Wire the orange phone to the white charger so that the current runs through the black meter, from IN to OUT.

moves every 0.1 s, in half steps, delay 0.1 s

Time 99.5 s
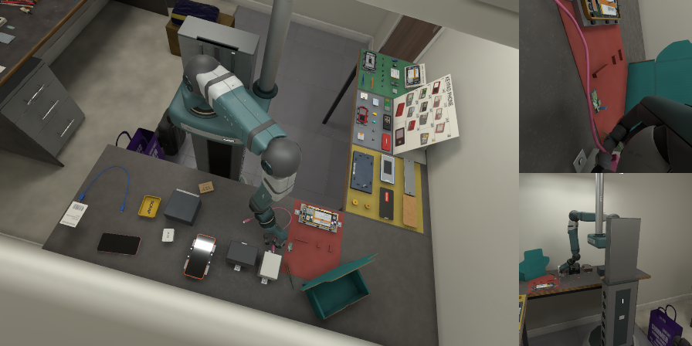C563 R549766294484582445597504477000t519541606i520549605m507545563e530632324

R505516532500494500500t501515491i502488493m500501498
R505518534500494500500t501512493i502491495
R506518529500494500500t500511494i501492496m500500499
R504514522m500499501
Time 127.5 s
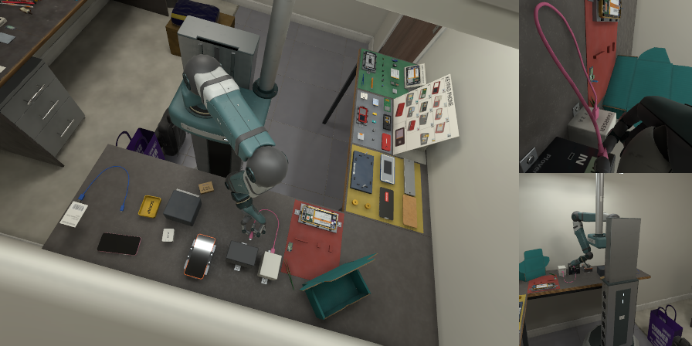C563 R525753301483563425597500477001t517535606i519558608m507545563e521633318

R513530486
R513530486501500498500
R510524491
R507514494502500499500
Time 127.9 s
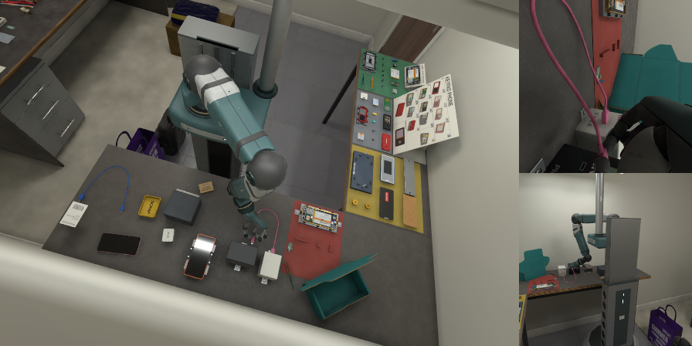C563 R528759298483565426597498476001t517535606i519558608m507545563e522637318

R504506499
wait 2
R500500500
hold
R498506499506504498500
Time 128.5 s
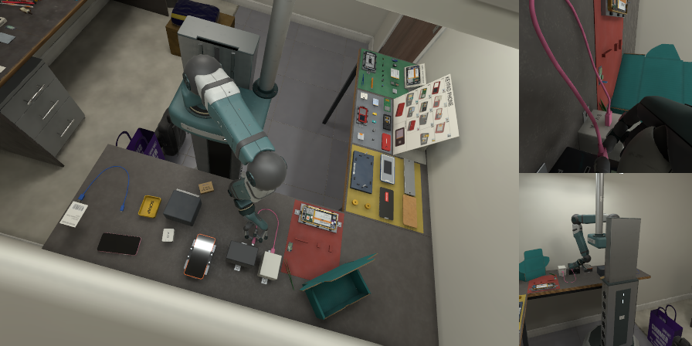C563 R528760298483565426597499476001t517535606i519558608m507545563e522639319

R498512499512506497500
R497518497518510497500
R495522495520512496500
R496516495512508497500
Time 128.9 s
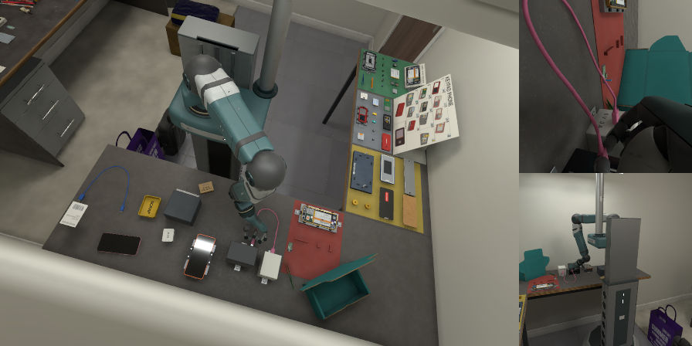C563 R528765297480574436595499470001t517535606i519558608m507545563e521638318

R499508496506504498500
hold
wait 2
R500498500
R499498498
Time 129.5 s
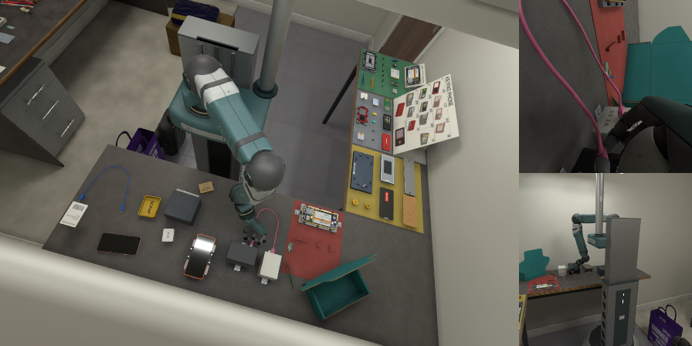C563 R527766297479576438595500468001t517535606i519558608m507545563e520638318

hold
R501500496
R501500496
R501500496
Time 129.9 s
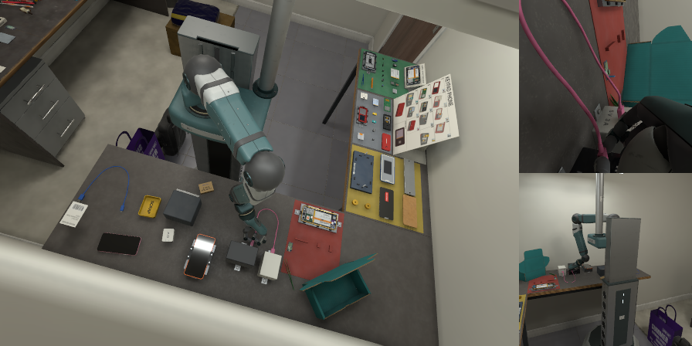C563 R527766296479576438595500468001t517535606i519558608m507545563e520637318

R499500496500500500500
hold
R499500498
R499500496
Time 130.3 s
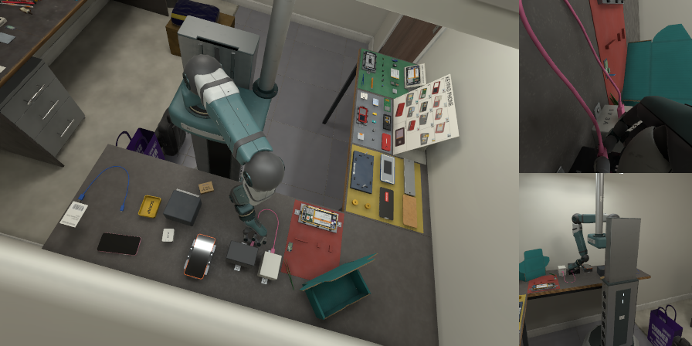C563 R527766296479575438595500468001t518535606i519558608m507545563e520637318

hold
R499498496500500500500
hold
hold
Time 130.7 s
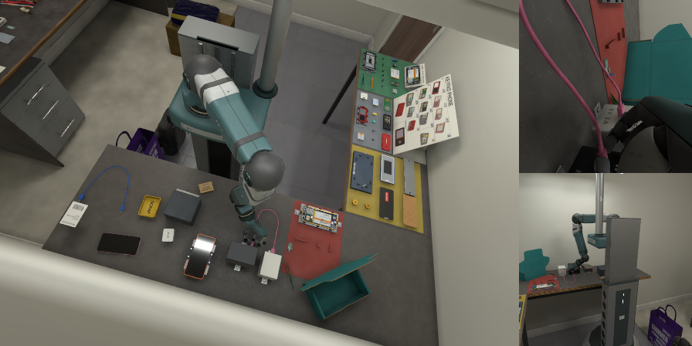C563 R527766295479575438595500468001t518535606i519558608m507545563e520637317

hold
R499500496
R498500494
R500500492
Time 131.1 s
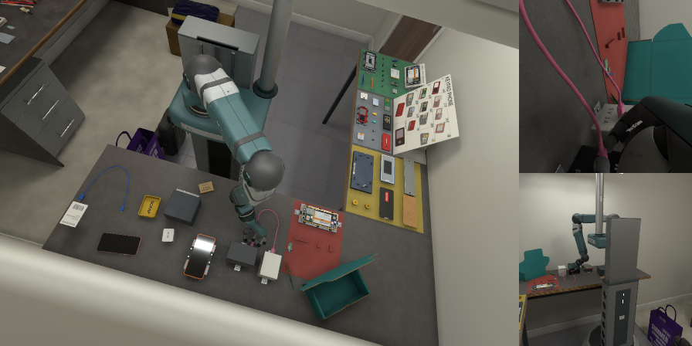C563 R527766295479575438595500467001t518535606i519558608m507545563e520637317

R502500491
R501500489499502498500
hold
R496500495
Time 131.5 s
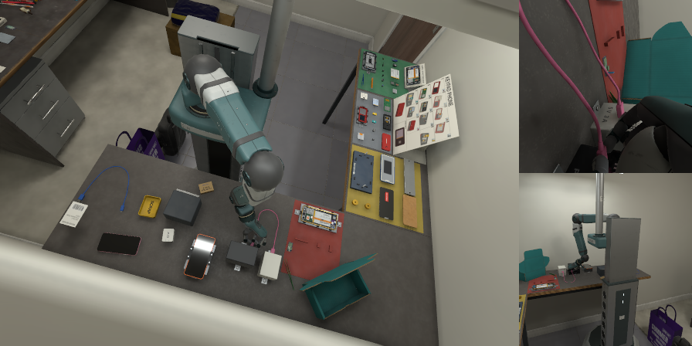C563 R527766294479575438594500467001t520535606i519558608m507545563e520637317

R493500498
R493500498500502500500
hold
R498500494t502520487i505478483
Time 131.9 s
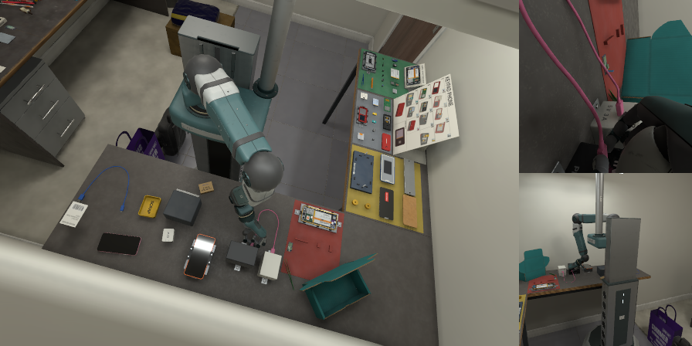C563 R527765294478575438594499466001t520536606i519558608m507545563e519637317

R504502493500500500500
R502502493
R498502494
hold
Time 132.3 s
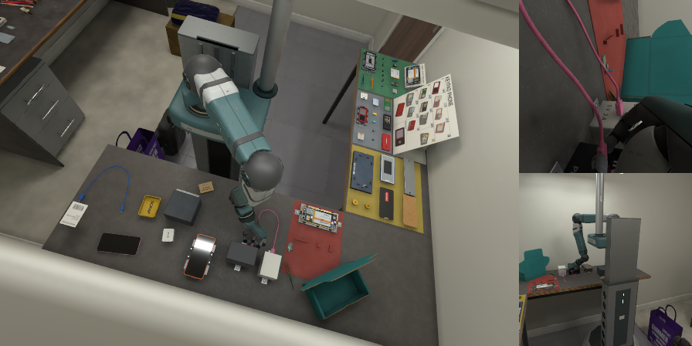C563 R527765294478575438594500466001t521535606i518558608m507545563e519637317

hold
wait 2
R500502494
R502502493
Rt499521487i505479484
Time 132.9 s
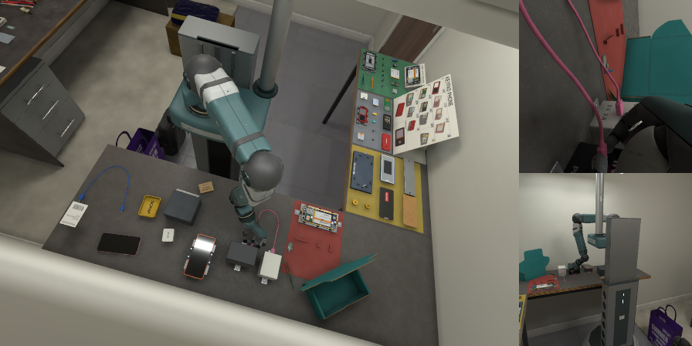C563 R527765294478575438594500466001t521535606i518558608m507545563e519637317

hold
R498502494
R495502495
hold
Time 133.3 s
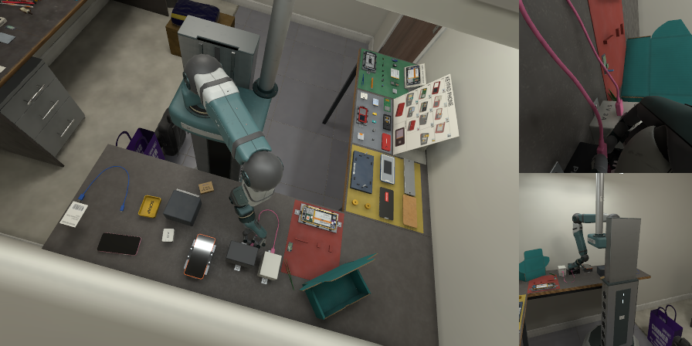C563 R527765294478575438594500466001t521535606i518558608m507545563e519637317

hold
R498502494
R502502491
hold
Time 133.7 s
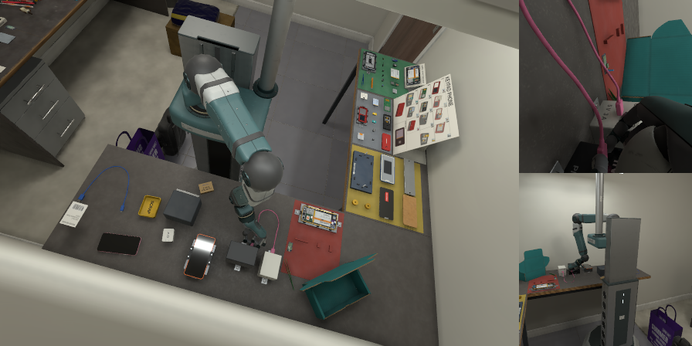C563 R527765294478575438594500466001t521535606i518558608m507545563e519637317

R500502494
hold
hold
R499502496
R501502502
